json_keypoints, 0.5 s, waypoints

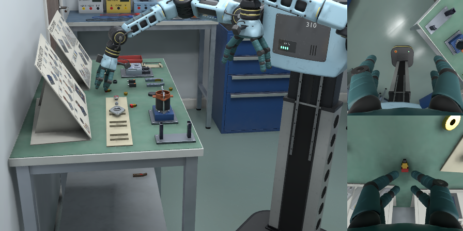R 363 -736 32, 26 -22 -94, 64 77 0, 23, tips 19 -20 131, 19 20 131, -19 20 131, -19 -20 131. L 408 -52 273, 0 0 -100, 0 -100 0, 112, tips 19 66 131, 19 -66 131, -19 -66 131, -19 66 131. Base. Camera 1591 556 657, -74 -55 -40, -60 80 2
{"right": {"points": [332.0, -710.2, 144.5, 349.6, -753.1, 31.7, 377.3, -719.7, 31.6], "thumb": [18.9, -19.7, 130.8], "index": [18.6, 19.9, 131.0], "middle": [-18.6, 20.1, 131.2], "ring": [-18.6, -19.6, 130.8]}, "left": {"points": [408.3, -52.1, 392.7, 408.1, -117.7, 272.6, 408.1, 14.0, 272.9], "thumb": [18.6, 66.1, 131.0], "index": [18.6, -66.1, 131.0], "middle": [-18.6, -66.1, 131.0], "ring": [-18.6, 66.1, 131.0]}, "base": [0.0, 0.0, 0.000]}

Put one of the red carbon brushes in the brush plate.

{"right": {"points": [332.0, -709.7, 134.1, 351.2, -750.8, 21.4, 375.5, -721.4, 21.2], "thumb": [18.9, -15.7, 130.8], "index": [18.6, 14.8, 131.0], "middle": [-18.6, 15.1, 131.2], "ring": [-18.6, -15.7, 130.8]}, "left": {"points": [408.1, -51.7, 392.8, 407.8, -117.4, 272.7, 407.8, 14.3, 272.9]}}
